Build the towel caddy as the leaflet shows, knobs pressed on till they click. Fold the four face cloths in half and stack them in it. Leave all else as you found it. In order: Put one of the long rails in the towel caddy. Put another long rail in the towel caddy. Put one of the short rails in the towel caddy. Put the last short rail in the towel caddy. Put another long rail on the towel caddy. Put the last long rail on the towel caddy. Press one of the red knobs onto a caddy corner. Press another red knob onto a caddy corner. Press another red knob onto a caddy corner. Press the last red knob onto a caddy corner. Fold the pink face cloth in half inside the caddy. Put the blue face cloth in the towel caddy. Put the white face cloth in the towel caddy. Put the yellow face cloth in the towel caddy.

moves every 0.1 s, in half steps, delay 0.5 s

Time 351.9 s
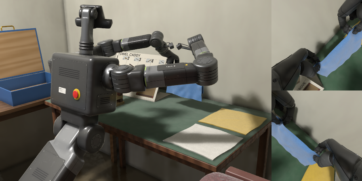C517 R582596625499600499560501580002t518544622i524562626m507560625r490543556l478542551e563565528 L549596659499600500416500445000t517456621i524440625m505443625r490457556l478458551e455561672

hold
hold
hold
hold
hold
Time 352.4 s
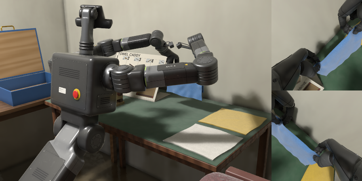C517 R582595625499600499560501580002t518544622i524562626m507560625r490543556l478542551e563564528 L549595659499600500417500444000t517456621i524440625m505443625r490457556l478458551e455560672

hold
hold
hold
hold
hold
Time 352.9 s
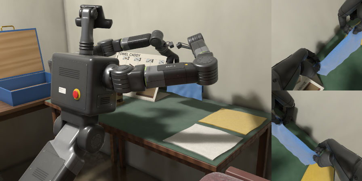C517 R582595625499600499560501580002t518544622i524562626m507560625r490543556l478542551e563564529 L549595659499600500417500444000t517456621i524440625m505443625r490457556l478458551e455560672

hold
hold
hold
hold
hold
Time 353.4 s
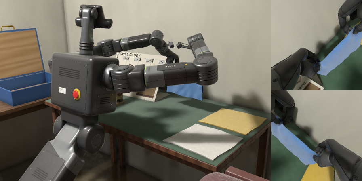C517 R582595625499600499560501580002t518544622i524562626m507560625r490543556l478542551e563564529 L549595659499600500417500444000t517456621i524440625m505443625r490457556l478458551e455560672

hold
hold
hold
B495505500
B485515500
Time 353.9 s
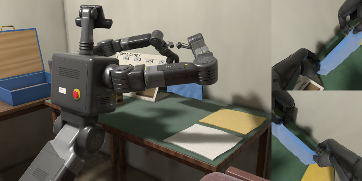C517 R582595625499600499560501580002t518544622i524562626m507560625r490543556l478542551e563564529 L549595659499600500417500444000t517456621i524440625m505443625r490457556l478458551e455560672

B475525500
B466534500
B461539500
B460540500
B462538500
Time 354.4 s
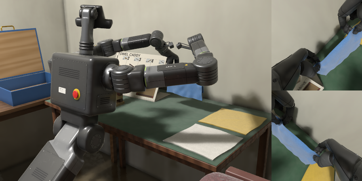C517 R581596625499600499560502580002t518544622i524562626m507560625r490543556l478542551e562564528 L548596659499600500417499445000t517456621i524440625m505443625r490457556l478458551e454560672

B466534500
B475525500
B485515500
hold
R509504499500500500500
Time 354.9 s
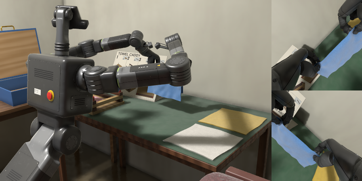C517 R552594622500600499559501580002t518544622i524562626m507560625r490543556l478542551e537564526 L519594657500600500417500444000t517456621i524440625m505443625r490457556l478458551e428560670

R507502498
hold
hold
hold
hold
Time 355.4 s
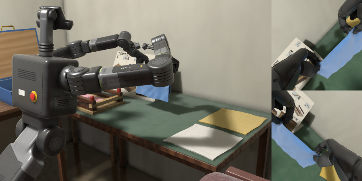C517 R539595622500600499559501580002t518544622i524562626m507560625r490543556l478542551e520564525 L506595656500600500417500444000t517456621i524440625m505443625r490457556l478458551e412560668

hold
R498498499 L498498499
hold
hold
hold
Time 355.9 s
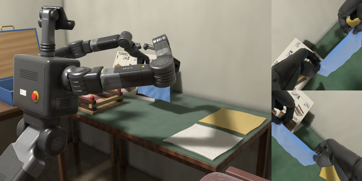C517 R539595621500600499559501580002t518544622i524562626m507560625r490543556l478542551e521564525 L506595656499600500417500444000t517456621i524440625m505443625r490457556l478458551e412560669

hold
hold
hold
hold
hold
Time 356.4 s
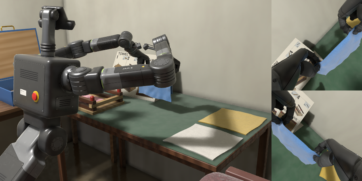C517 R539595621500600499559501580002t518544622i524562626m507560625r490543556l478542551e521564525 L507595656499600500417500444000t517456621i524440625m505443625r490457556l478458551e412560668

hold
hold
hold
hold
hold
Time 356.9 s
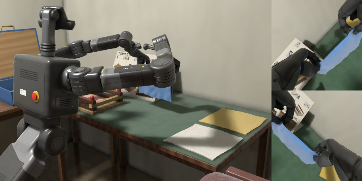C517 R539595621500600499559501580002t518544622i524562626m507560625r490543556l478542551e521564525 L507595656499600500417500444000t517456621i524440625m505443625r490457556l478458551e412560668

hold
hold
hold
hold
hold
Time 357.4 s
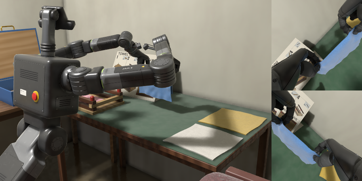C517 R539595621500600499559501580002t518544622i524562626m507560625r490543556l478542551e521564525 L507595656499600500417500444000t517456621i524440625m505443625r490457556l478458551e412560668

hold
hold
hold
hold
hold
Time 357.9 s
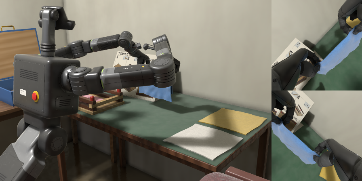C517 R539595621500600499559501580002t518544622i524562626m507560625r490543556l478542551e521564525 L507595656499600500417500444000t517456621i524440625m505443625r490457556l478458551e412560668

hold
hold
hold
hold
hold
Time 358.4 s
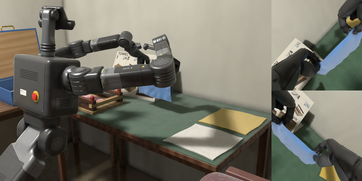C517 R539595621500600499559501580002t518544622i524562626m507560625r490543556l478542551e521564525 L507595656499600500417500444000t517456621i524440625m505443625r490457556l478458551e412560668

hold
hold
hold
hold
hold
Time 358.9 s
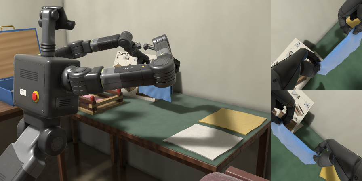C517 R539595621500600499559501580002t518544622i524562626m507560625r490543556l478542551e521564525 L507595656499600500417500444000t517456621i524440625m505443625r490457556l478458551e412560668

hold
R484496497 L482498498
R468492496 L466494495
R449488494500498500500 L447490494
R437486492 L435488492500498500500
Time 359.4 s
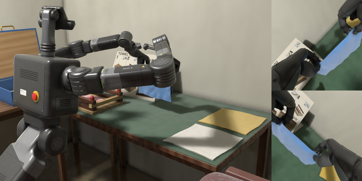C517 R539595621500600499559501580002t518544622i524562626m507560625r490543556l478542551e521564525 L507595656499600500417500444000t517456621i524440625m505443625r490457556l478458551e412560668

R432488491500498500500 L430490490
R432488491 L430490490498498499500
R432488491500498500500 L430488490498498499500
R431486492 L429488492e456490526
R430488501500498500500 L429490498
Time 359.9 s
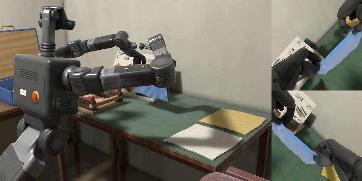C517 R532594621500600499559501581002t518544622i523562626m507560625r490543556l478542551e520564524 L500594655499600501417500444000t516456621i524440625m505443625r490457556l478458551e408560672

R430490509 L430492507500498500500
R433492520 L433494518
R438494530 L438494528
R442496538e501480555 L442496536499500502500
R443498540e497476560 L443498540
